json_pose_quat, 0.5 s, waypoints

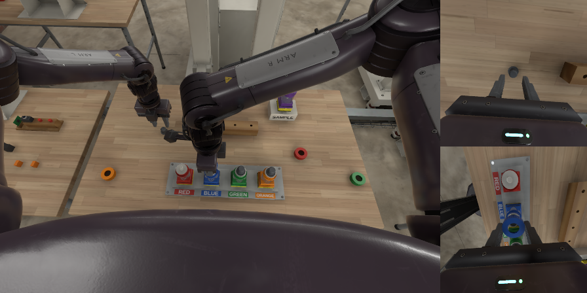R 348 43 154, 0 0 -100, 100 0 0, 46. L 552 253 59, 0 0 -100, -1 -100 0, 38. Base. Head 2 62. Camera 122 5 694, 47 2 -88, 4 -100 0
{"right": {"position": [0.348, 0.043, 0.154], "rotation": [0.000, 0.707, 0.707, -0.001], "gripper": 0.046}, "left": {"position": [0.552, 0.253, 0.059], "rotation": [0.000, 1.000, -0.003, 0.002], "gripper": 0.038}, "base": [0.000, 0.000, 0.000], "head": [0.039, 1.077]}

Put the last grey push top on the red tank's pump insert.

{"right": {"position": [0.348, 0.042, 0.145], "gripper": 0.032}, "left": {"position": [0.552, 0.253, 0.048], "rotation": [0.000, 1.000, -0.002, 0.002]}}
